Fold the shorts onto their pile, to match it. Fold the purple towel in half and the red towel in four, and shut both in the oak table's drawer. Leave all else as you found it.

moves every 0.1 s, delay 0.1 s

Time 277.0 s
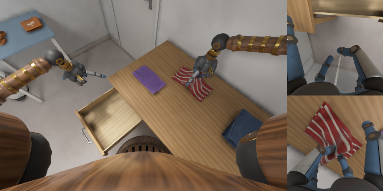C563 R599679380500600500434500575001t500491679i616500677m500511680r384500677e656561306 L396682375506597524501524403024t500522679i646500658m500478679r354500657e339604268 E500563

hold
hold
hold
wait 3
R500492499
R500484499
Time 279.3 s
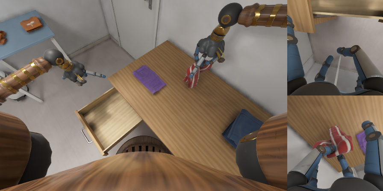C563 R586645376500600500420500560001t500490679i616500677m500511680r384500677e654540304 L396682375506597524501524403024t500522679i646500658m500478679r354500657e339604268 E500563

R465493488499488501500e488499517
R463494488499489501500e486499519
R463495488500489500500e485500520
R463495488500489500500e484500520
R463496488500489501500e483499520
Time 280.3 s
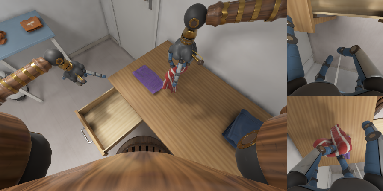C563 R548640364500600500402500520001t500490679i616500677m499511680r384500677e638538323 L396682375506597524501524403024t500522679i646500658m500478679r354500657e340604268 E500563

R471500490500491501500e479501518
R471499490500491500500e480503518
R471500489500491500500e479505518
R472500490500491501500e478505517
R472500490500491501500
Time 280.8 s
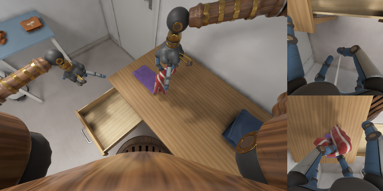C563 R531640359500600500400500503000t500490679i616500677m499511679r384500677e627538333 L397682375506597524501524403024t500522679i646500658m500478679r354500657e340604268 E500563

R472500490500491501500
R471501490500491500500
R471501490500491500500e471504517
R472501490500490500500e472502515
R472501489500490501500e472505514
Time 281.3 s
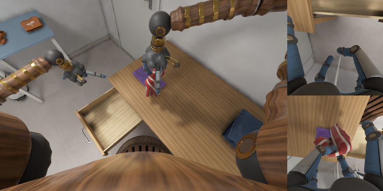C563 R515641354500600499401500485000t500491679i616500677m498510679r384500677e614541342 L397682375506597524501524403024t500522679i646500658m500478679r354500657e340604268 E500563

R472502489500491501500e474506513
R472502490501491501500
R472503490501491500500
R471503490500491500500
R471503489500491501500e469506510
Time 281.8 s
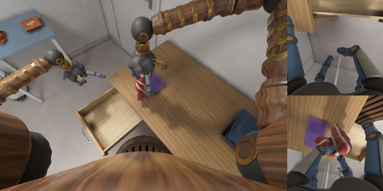C563 R499643349500600500405500468000t500491679i616500677m498510679r384500677e599543349 L397682375506597524501524403024t500522679i646500658m500478679r354500657e340604268 E500563

R471504489500491501500
R472504489500491500500
R472505490500491500500
R471505490501491501500e469508507
R472506490501491501500e467506505
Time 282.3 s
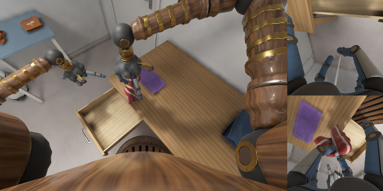C563 R482645344500600499412500452000t500491679i616500677m498510679r384500677e582547354 L397682375506597524501524403024t500522679i646500658m500478679r354500657e340603268 E500563

R472506490500491501500e468508504
R474506490500492501500e470510503
R477505491500493501500e473508502
R483505492500494500500
R488503495500496500500
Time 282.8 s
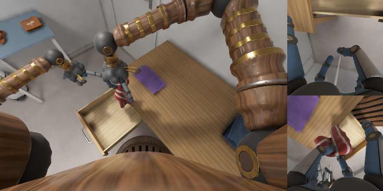C563 R467649339500600499421500438000t500491679i616500677m497510679r384500677e566550356 L397682375507597524501524403024t500522679i646500658m500478679r354500657e340603268 E500563

R495501497501498501500
hold
hold
R501499499
hold
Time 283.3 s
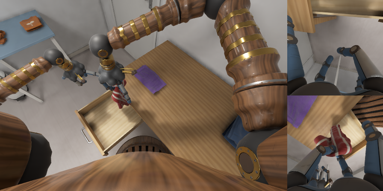C563 R464650338500600500424500435000t500491679i616500677m497510679r384500677e563551356 L397682375507597524501524403024t500522679i646500658m500478679r354500657e340603269 E500563

hold
hold
hold
hold
hold
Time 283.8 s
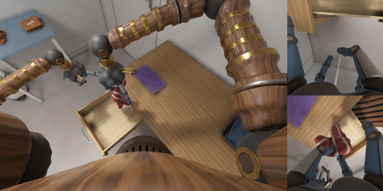C563 R464650338500600500424500435000t500491679i616500677m497510679r384500677e563551356 L397682375507597524501524403024t500522679i646500658m500478679r354500657e340603268 E500563

hold
hold
hold
hold
hold
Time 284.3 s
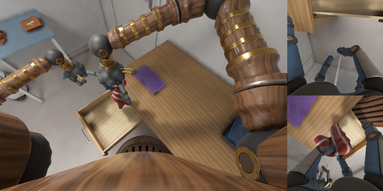C563 R464650338500600500424500435000t500491679i616500677m497510679r384500677e563551356 L397682375507597524501524403024t500522679i646500658m500478679r354500657e340603268 E500563

hold
hold
hold
hold
hold
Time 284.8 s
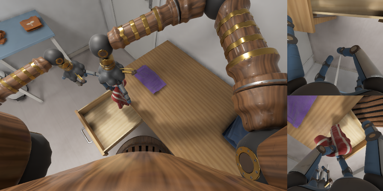C563 R464650338500600500424500435000t500491679i616500677m497510679r384500677e563551356 L397682375507597524501524403024t500522679i646500658m500478679r354500657e340603268 E500563

hold
hold
hold
hold
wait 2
R501499499500503500500
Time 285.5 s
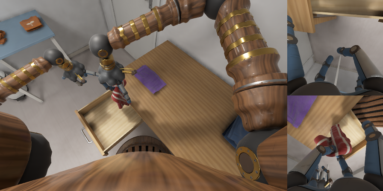C563 R464650338500600500424500435000t500491679i616500677m497510679r384500677e563551356 L397682375507597524501524403024t500522679i646500658m500478679r354500657e340603268 E500563

R501499498500505500500
R500499498500508500500
R500499498500511500500
R500499498500513500500
R500499498500514500500e496500500
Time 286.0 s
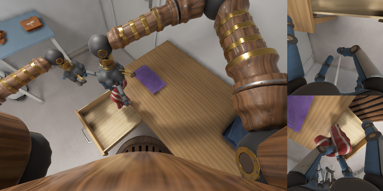C563 R463650338500600500415500447000t500491679i616500677m497510679r384500677e562551356 L397682375507597524501524403024t500522679i646500658m500478679r354500657e340603268 E500563

R500500498500515500500
R501500498500515500500
R501500498500514500500
R500499499500514500500e498499500
R500499498500515500500
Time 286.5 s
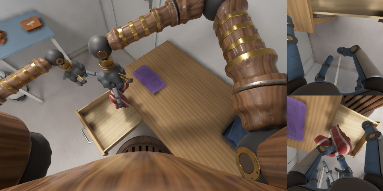C563 R463650337500600500404500473000t500491679i616500677m498510679r384500677e562552356 L397682375507597524501524403024t500522679i646500658m500478679r354500657e340604268 E500563

R500499498500515500500
R500500498500515500500
R500500498500515500500e497500500
R500500498500514500500
R500500498500514500500
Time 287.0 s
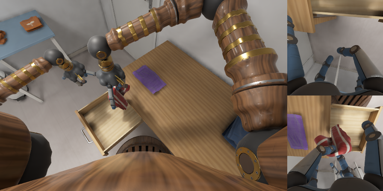C563 R462651337500600500400500501000t500490679i616500677m498510679r384500677e561552356 L397682375507597524501524403024t500522679i646500658m500478679r354500657e340604268 E500563

R500500498500515500500
R500500498500515500500e498500500
R500500498500514500500
R500500498500514500500
R501500498500515500500
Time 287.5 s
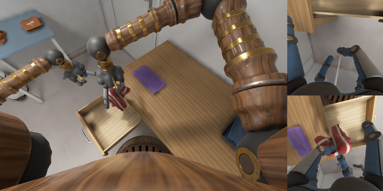C563 R462651336500600499404500529000t500490679i616500677m499511680r384500677e560551356 L397682375507597524501524403024t500522679i646500658m500478679r354500657e340604268 E500563

R501500498500515500500
R500500498500514500500e498499500
R500500498500514500500
R500500498500515500500
R500500498500515500500
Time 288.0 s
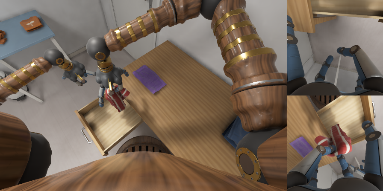C563 R461651336500600499416500555001t500490680i616500677m500511680r384500677e559551356 L397682375507597524501524403024t500522679i646500658m500478679r354500657e340604268 E500563

R501500498500515500500
R501500498500514500500e498499500
R500500498500514500500
R500500498500515500500
R500501498500515500500
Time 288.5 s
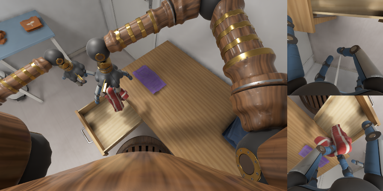C563 R461652335500600499435501576001t500490679i616500677m500511680r384500677e559551356 L397682375507597524501524403024t500522679i646500658m500478679r354500657e340604268 E500563

R500500498500513501500
R501499499500508501500
R501499499
hold
hold
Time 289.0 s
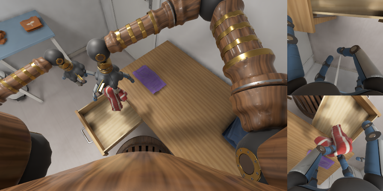C563 R460652335499600499448500586001t500490679i616500677m500511680r384500677e559553356 L397682375507597524501524403024t500522679i646500658m500478679r354500657e340604268 E500563

hold
hold
R502499499
R503499499
hold
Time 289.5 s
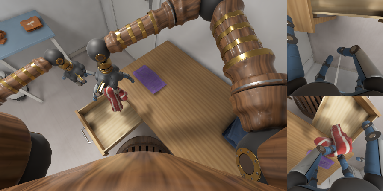C563 R461652335499600499448500585001t500490679i616500677m500511680r384500677e559553356 L397682375507597524501524403024t500522679i646500658m500478679r354500657e340604268 E500563

hold
hold
hold
R500500498501507499500e496498500
R500501498501513499500
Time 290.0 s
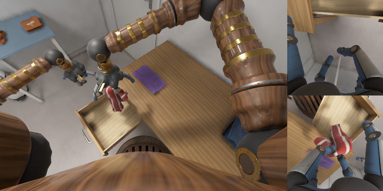C563 R461652335499600499449500586001t500490679i616500677m500511680r384500677e559553356 L397682375507597524501524403024t500522679i646500658m500478679r354500657e340604268 E500563

R500500498500515500500
R500500498500515501500e499500500
R500500498500514500500
R500500497500514500500
R499501497500515500500
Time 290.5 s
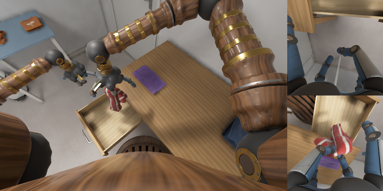C563 R460653334500600500475500597000t500491679i616500677m501511680r384500677e558552356 L397683375507597524501524403024t500522679i646500658m500478679r354500657e340604268 E500563

R500501498500515500500
R500501498500514501500e499501500
R500501498500514501500
R500501498500515500500
R500501498500515500500
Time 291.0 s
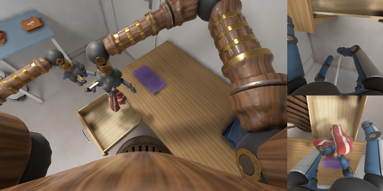C563 R460654334499600500504500600000t500491679i616500677m501510679r384500677e557552356 L397683375507597524501524403024t500522679i646500658m500478679r354500657e340604268 E500563

R500501498500514500500e497502500
R500502498500514500500
R500502498500515500500
R500502498500515500500e498500500
R500502498501514500500
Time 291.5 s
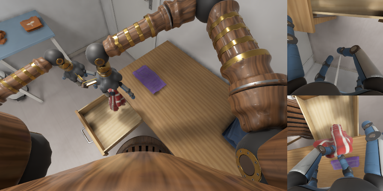C563 R459656333500600500532501595000t500491679i616500677m501510679r384500677e556554356 L397683375507597524501524403024t500522679i646500658m500478679r354500657e340604268 E500563

R501502498501514500500
R501503498500515500500
R501504499500515500500
R501504499500514501500
R501504499500514501500e499502500
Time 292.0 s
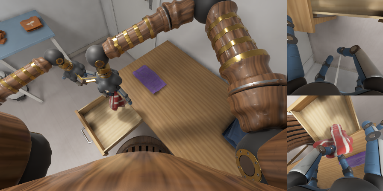C563 R459658333500600500557500582000t500491679i616500677m502510679r384500677e555554356 L397682375507597524501524403024t500522679i646500658m500478679r354500657e340604268 E500563

R501506499500511500500
R501510499500507500500
R501516499500505500500
R501521499500504500500
R501526499501504500500
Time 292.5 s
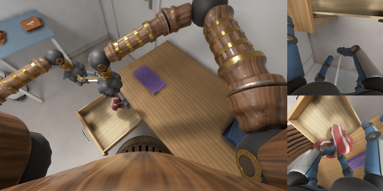C563 R459664333500600500570500571000t500491679i616500677m502510679r384500677e555558357 L397682375507597524501524403024t500522679i646500658m500478679r354500657e340604269 E500563

R501529499501504501500e493517500
R501529498500504501500
R501525498500503500500
R501519499500502500500
R501513500501502501500
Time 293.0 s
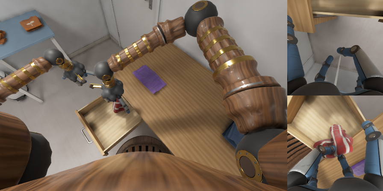C563 R459679333500600500574500567000t500491679i616500677m502510679r384500677e552567356 L397682375507597524501524403024t500522679i646500658m500478679r354500657e340603268 E500563

R502507499
hold
R501498499500500500500
hold
hold
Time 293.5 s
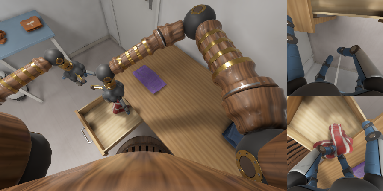C563 R459682333500600500575500566000t500491679i616500677m502510679r384500677e552570356 L397682375507597524501524403024t500522679i646500658m500478679r354500657e340603269 E500563

hold
hold
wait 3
R499500504e498498500
R497500509
R494500514
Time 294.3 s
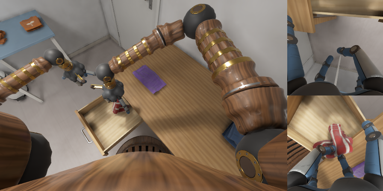C563 R458682334500600501575500566000t500491679i616500677m502510679r384500677e552570356 L397682375507597524501524403024t500522679i646500658m500478679r354500657e340604269 E500563

R493502517500501500500
R492503517
R492504514500500500500
R494505510e493503499
R497506505
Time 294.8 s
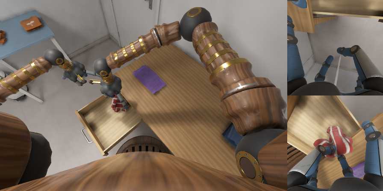C563 R454684343500600500576500565000t500491679i616500677m502510679r384500677e549572356 L397682375507597524501524403024t500522679i646500658m500478679r354500657e340603268 E500563

R498507500
R498508494501500499500
R498510490
R497512486501501499500
R496513484
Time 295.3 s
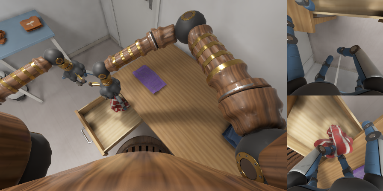C563 R452689341502600501576498565000t500491679i616500677m502510679r384500677e545574355 L397682375507597524501524403024t500522679i646500658m500478679r354500657e340603268 E500563

R495513483502500499500e485508496
R496513483e481507495
R496512485502500499500
R496511486502500498500
R496511486502500498500
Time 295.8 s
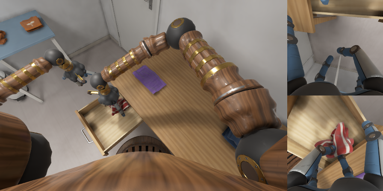C563 R450697333504600503576495565000t500491679i616500677m502510679r384500677e538579353 L397683375507597524501524403024t500522679i646500658m500478679r354500657e341604269 E500563

R495511486502500498500
R496511486502500498500
R496510487502500498500
R496509489e484506494
R497506491501500499500
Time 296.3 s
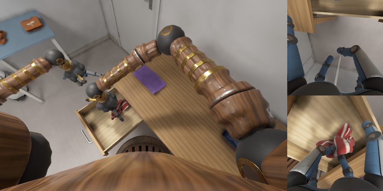C563 R447704326508599507576489565000t500491679i616500677m502510679r384500677e529584350 L397683375507597524501524403024t500522679i646500658m500478679r354500657e341604269 E500563

R498504493501500499500
hold
hold
hold
hold
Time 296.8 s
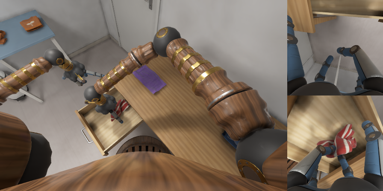C563 R446705324510599508575488564000t500491679i616500677m502510679r384500677e526585348 L397682375507597524501524403024t500522679i646500658m500478679r354500657e341604269 E500563

R502493500500499501500
R504487501499499501500
R505480502498499502500
R506475503497498503500e514485507
R507470504497497503500e518482508
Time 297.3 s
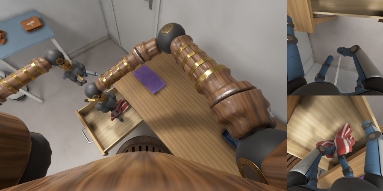C563 R447699325507600506574491566000t500491679i616500677m502510679r384500677e529582350 L397682375507597524501524403024t500522679i646500658m500478679r354500657e341604269 E500563

R508468504497496503500e521482508
R508468504497497503500e521483507
R508468504497497503500e521484506
R508469504498494502500e519484505
R508469504498490502500e516480504
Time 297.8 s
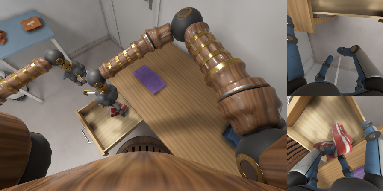C563 R451682328501600501570499572000t500491679i616500677m502510679r384500677e541571355 L397682375507597524501524403024t500522679i646500658m500478679r354500657e340604269 E500563

R508468504499487501500
R507468504500486500500
R507468503500486499500
R508469503500485499500e507480500
R508470504500485499500e508480500
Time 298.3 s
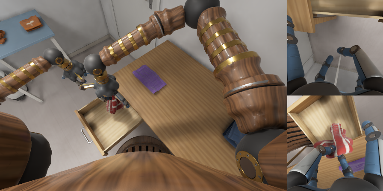C563 R455663330499600500549500587000t500491679i616500677m502510679r384500677e549559356 L397681375507597524501524403024t500522679i646500658m500478679r354500657e340603269 E500563

R507471504500486500500e510483500
R509474503499486500500e512487500
R509476504500485500500e510487499
R509479504500485500500
R509480504500486500500
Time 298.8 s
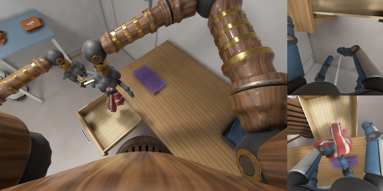C563 R459650333499600500522500597000t500491679i616500677m501510679r384500677e555549356 L397682375507597524501524403024t500522679i646500658m500478679r354500657e340603269 E500563

R509483504500486499500
R509484504500485499500
R509484504500485500500e509492499
R510484505500485500500e510492499
R510485505500486500500e510494499
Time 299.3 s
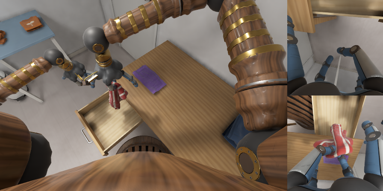C563 R463641336500600500494500600000t500491679i616500677m501510679r384500677e562545355 L397682375507597524501524403024t500522679i646500658m500478679r354500657e340604268 E500563

R510486504500486500500e511496499
R510485504500485500500e511496499
R510485505500485500500e511496499
R510485505500486500500e509494498
R510486505500486499500
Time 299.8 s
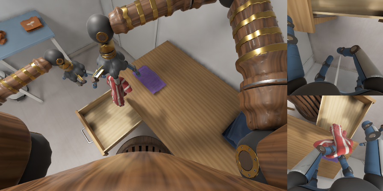C563 R468633339499600500466500594000t500491679i616500677m501510679r384500677e569541355 L397683375507597524501524403024t500522679i646500658m500478679r354500657e340604268 E500563

R510486505500485499500
R511487505500485500500
R511487505500486500500
R511487505500486500500
R511487505500485500500
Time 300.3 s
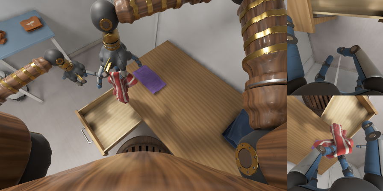C563 R473626342500600500441500581000t500491679i616500677m501510679r384500677e575539353 L397682375507597524501524403024t500522679i646500658m500478679r354500657e340604268 E500563

R511488505500485500500e509497498
R511489505500486500500e509497498
R511488505500486500500e509499498
R512489505500485500500e509500498
R512490506500485500500e509500498
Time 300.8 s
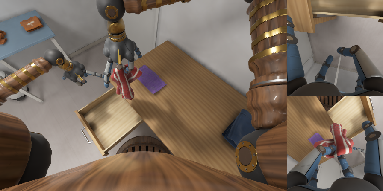C563 R479620346500600500421500561000t500491679i616500677m501510679r384500677e582537352 L397683375507597524501524403024t500522679i646500658m500478679r354500657e340604268 E500563

R512490506500486500500e509500498
R512491506500486500500
R512491506500485500500
R512492506500485499500
R512493506500486499500
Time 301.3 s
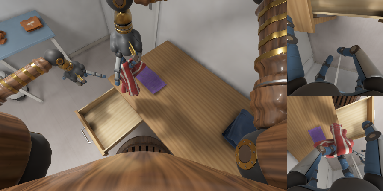C563 R485615350500600499407500536000t500491679i616500677m501510679r384500677e589538351 L397683375507597524501524403024t500522679i646500658m500478679r354500657e340604268 E500563

R512493506500486500500
R513493506501485500500e510500497
R513494506501485500500e510500497
R513495505500486500500e508504498
R513496506500486500500e510505498
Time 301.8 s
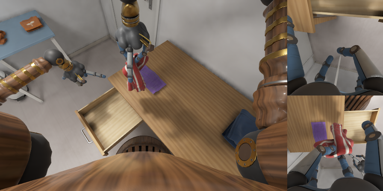C563 R491612354500600500400500508000t500491679i616500677m501510679r384500677e595538349 L397682375507597524501524403024t500522679i646500658m500478679r354500657e340604268 E500563

R514496507500485500500e509505498
R513496507500486500500e509505498
R512497506500487500500e508504498
R511498505500488499500e508502498
R509499503501491499500
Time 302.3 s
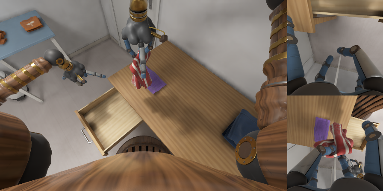C563 R498610358500600499402500481000t500491679i616500677m501510679r384500677e601540347 L397682375507597524501524403024t500522679i646500658m500478679r354500657e340604268 E500563

R507500502501494500500
R504499501500497500500
hold
hold
R501500498
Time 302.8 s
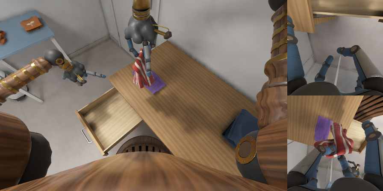C563 R500610359501600500404500474000t500491679i616500677m501510680r384500677e603541347 L397682375507597524501524403024t500522679i646500658m500478679r354500657e340604268 E500563

hold
hold
hold
hold
hold
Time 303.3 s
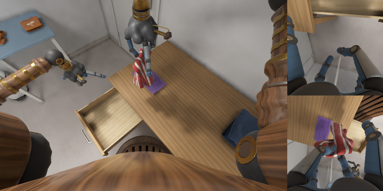C563 R500610359501600500403501474000t500491679i616500677m501510680r384500677e603541347 L397682375507597524501524403024t500522679i646500658m500478679r354500657e340604268 E500563

hold
hold
R501499499500499500500
hold
hold
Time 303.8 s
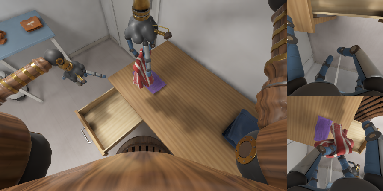C563 R500610359501600500404501473000t500491679i616500677m501510679r384500677e603541347 L397682375507597524501524403024t500522679i646500658m500478679r354500657e340604268 E500563

hold
hold
hold
L504497498500500498500t500502500m500499500
L508495496499501495500t500507500m500493500
L513492494498502492500t500513500m500488500
